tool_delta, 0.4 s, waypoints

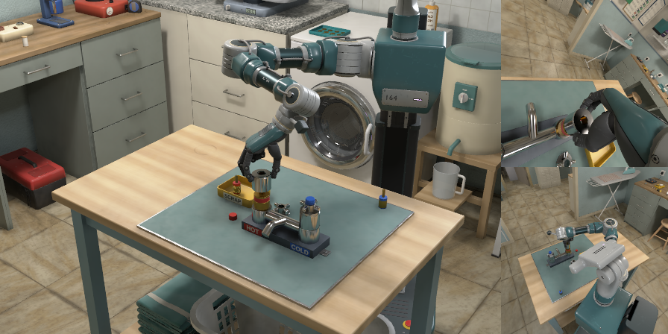R 16 832 1529, 0 100 0, -99 0 -12, 45, tips 15 17 124, 24 76 125, 6 76 125, -10 43 56, -22 42 51. Base. Camera 1001, -1 47 88, 100 1 0

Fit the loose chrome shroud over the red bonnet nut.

R500501511500500500486t501513498i499493499m500493499r500500500l500500500 B500500500
